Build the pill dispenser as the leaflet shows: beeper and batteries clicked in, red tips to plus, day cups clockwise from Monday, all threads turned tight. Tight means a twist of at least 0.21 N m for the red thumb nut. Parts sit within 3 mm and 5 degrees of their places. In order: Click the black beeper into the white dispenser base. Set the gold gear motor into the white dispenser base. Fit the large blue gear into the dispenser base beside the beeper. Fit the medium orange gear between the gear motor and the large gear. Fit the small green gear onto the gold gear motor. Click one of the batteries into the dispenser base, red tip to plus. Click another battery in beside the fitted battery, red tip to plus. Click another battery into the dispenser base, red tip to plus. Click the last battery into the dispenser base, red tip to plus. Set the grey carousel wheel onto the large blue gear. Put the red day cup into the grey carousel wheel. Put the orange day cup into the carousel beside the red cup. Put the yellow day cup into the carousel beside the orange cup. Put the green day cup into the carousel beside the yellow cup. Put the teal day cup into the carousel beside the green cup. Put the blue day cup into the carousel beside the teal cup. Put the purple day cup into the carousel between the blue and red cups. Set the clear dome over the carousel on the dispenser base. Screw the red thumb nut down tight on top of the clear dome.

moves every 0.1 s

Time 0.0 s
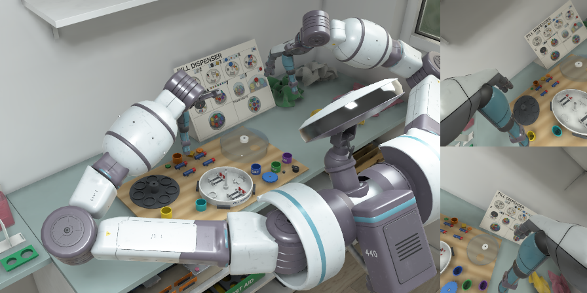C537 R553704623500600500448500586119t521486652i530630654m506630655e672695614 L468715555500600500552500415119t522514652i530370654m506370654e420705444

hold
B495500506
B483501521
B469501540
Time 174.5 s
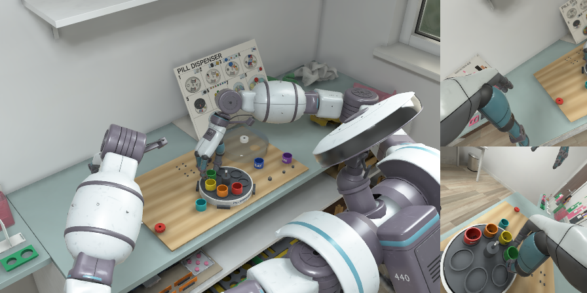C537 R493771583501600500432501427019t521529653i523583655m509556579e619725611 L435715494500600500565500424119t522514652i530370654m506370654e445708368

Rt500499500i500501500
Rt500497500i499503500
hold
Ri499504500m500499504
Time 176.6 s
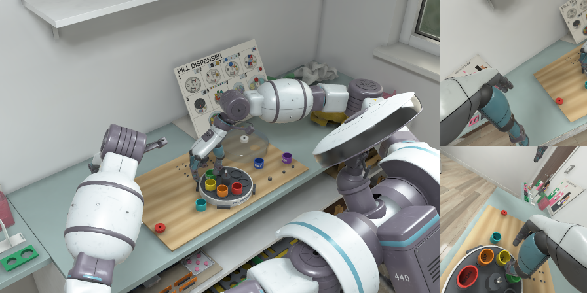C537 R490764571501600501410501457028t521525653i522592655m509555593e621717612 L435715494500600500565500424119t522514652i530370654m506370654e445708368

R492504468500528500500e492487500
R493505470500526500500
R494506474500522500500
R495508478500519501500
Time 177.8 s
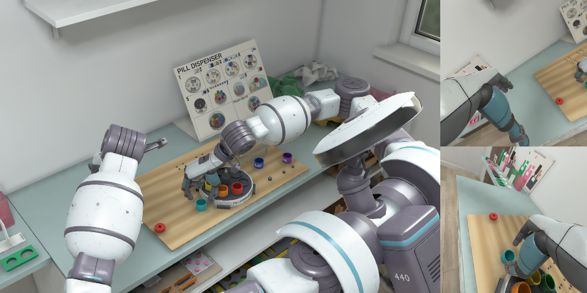C537 R486771553501600502400501509028t521525653i522592655m509555593e610715610 L435715494500600500565500424119t522514652i530370654m506370654e445708368

hold
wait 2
R500504500499500500500
R500508501
R500510501
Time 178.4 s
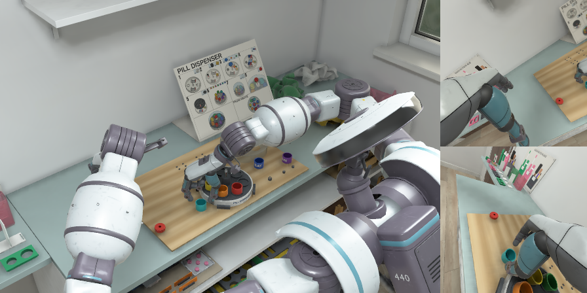C537 R486773553501600501400501509028t521525653i522592655m509555593e611717610 L435715494500600500565500424119t522514652i530370654m506370654e445708368

R500509501
R500509500
R500508500t500502500i500498500
R500506500t500505500i500495500
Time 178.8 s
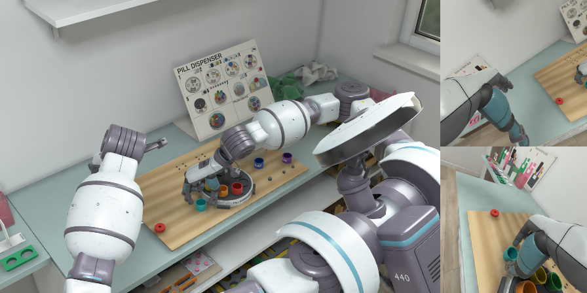C537 R486777553501600501400501509027t521526653i522591655m509555593e611719610 L435715494500600500565500424119t522514652i530370654m506370654e445708368

R500504500i500495500
Rt500504500i500495500
Rt500503500i500495500
Rt500503500i501495500
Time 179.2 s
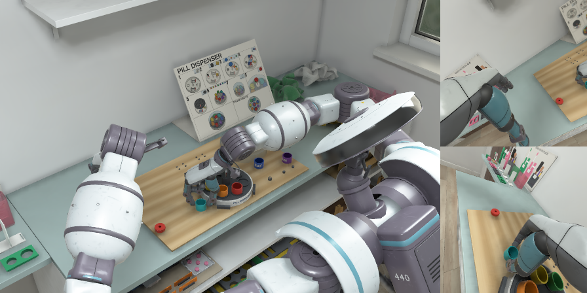C537 R486778553501600501400501509019t521530653i522585655m509555593e611720610 L435715494500600500565500424119t522514652i530370654m506370654e445708368

Rt500503500i501495500
Rt500501500i500498500
Rt500504499i500495499m500500498
Rt501508499i501492498m500499496
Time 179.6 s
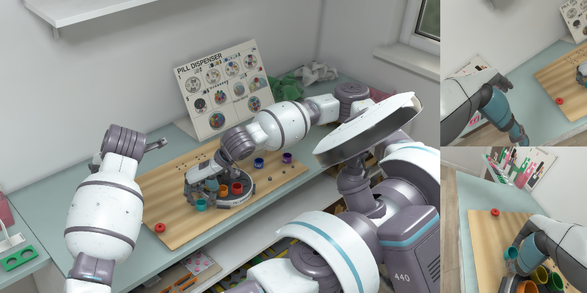C537 R486777553501600501400501509018t521531653i523583655m509555592e611720610 L435715494500600500565500424119t522514652i530370654m506370654e445708368

R500497500t501509498i502491497
R500493499t501510498i502490498m500500496
R501485501m500500496
R502478504m500500496e503484501
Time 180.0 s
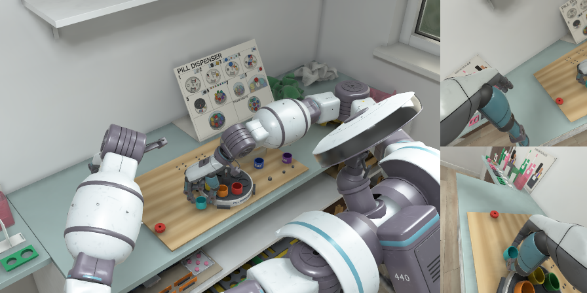C537 R486774554501600501400501509016t522532653i524583655m509554586e611718610 L435715494500600500565500424119t522514652i530370654m506370654e445708368

R505470512i501490498m500500496e510479502
R510465521
R516467533m500500496
R521472545
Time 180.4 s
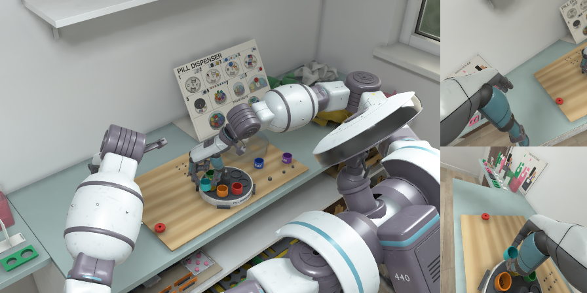C537 R491761563501600501400501509016t522532653i523582655m509554582e618711611 L435715494500600501565500424119t522514652i530370654m506370654e445708368

R523482552m500501497e543492503
R524491554e541496501
R522503549e537501500
R519513542m500501499
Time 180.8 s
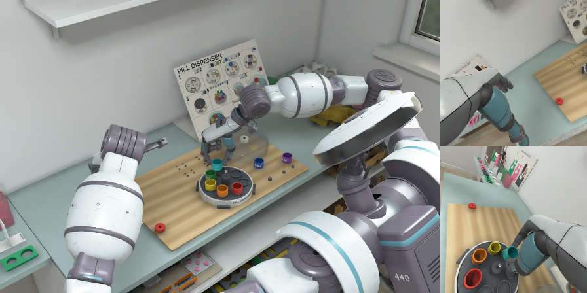C537 R500758584500600500400500509017t522532653i523582655m509555580e635709612 L435715494500600501565500424119t522514652i530370654m506370654e445708368

R514520531
R509523519
R504521509
R501516504
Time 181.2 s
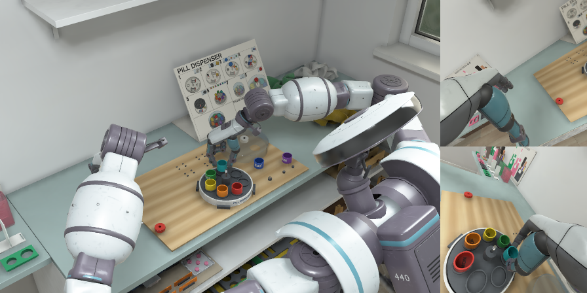C537 R503766591501600500400501509017t522532653i523582655m509556579e641714612 L435715494500600500565500424119t522514652i530370654m506370654e445708368

R500509501501501500500
hold
R500501499501500500500
hold
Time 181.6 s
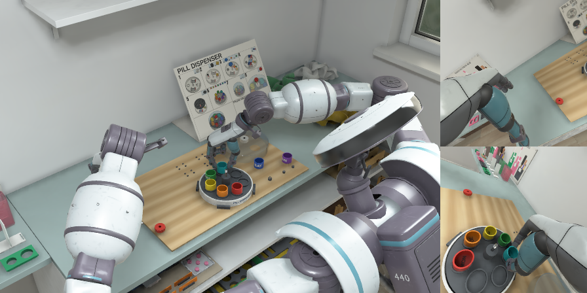C537 R503768591501600501400501510017t522532653i523582655m509556579e641715612 L435715494500600500565500424119t522514652i530370654m506370654e445708368

R500500500
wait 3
R500500501
R500501502
R500502503
R500503502
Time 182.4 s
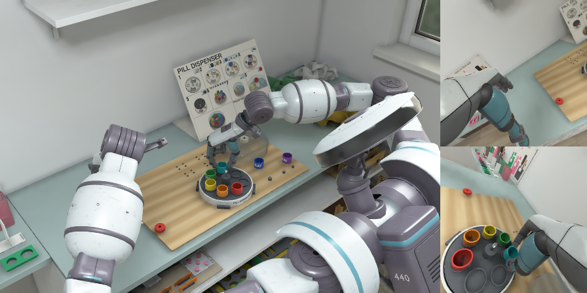C537 R503769592501600501400501510017t522532653i523582655m509556579e641715612 L435715494500600500565500424119t522514652i530370654m506370654e445708368

R500504500
R500505499
R500505500
R500504500
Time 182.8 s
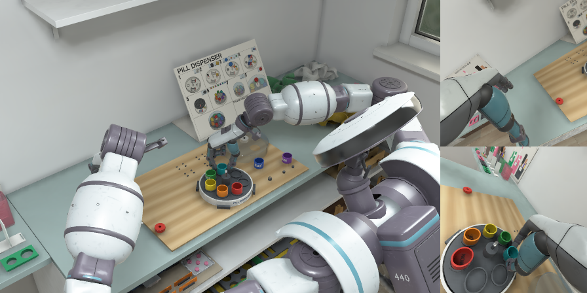C537 R503771592501600501400501510017t522532653i523582655m509556579e641716612 L435715494500600500565500424119t522514652i530370654m506370654e445708368

hold
hold
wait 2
Rt501505499i501495499
Rt499500500i500499500
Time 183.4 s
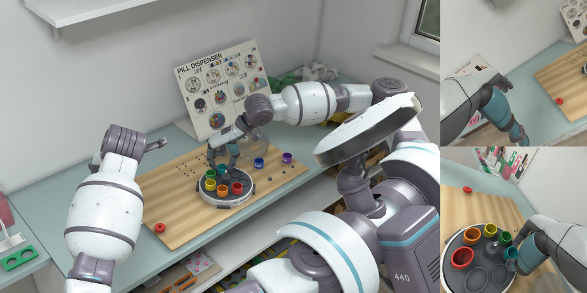C537 R503771592501600501400501510017t522531653i523583655m509556579e641716612 L435715494500600500565500424119t522514652i530370654m506370654e445708368

Rt500499500i500501500
hold
Rt500499500i500501500
Rt500499500i500501500
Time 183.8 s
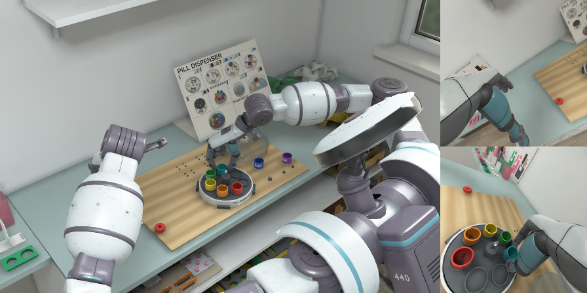C537 R503771592501600501400501510020t521530653i523584655m509556579e641716612 L435715494500600500565500424119t522514652i530370654m506370654e445708368

Rt500496500i499504500
Rt500497500
Rt500498500m500499504
Rt500501500m500500507
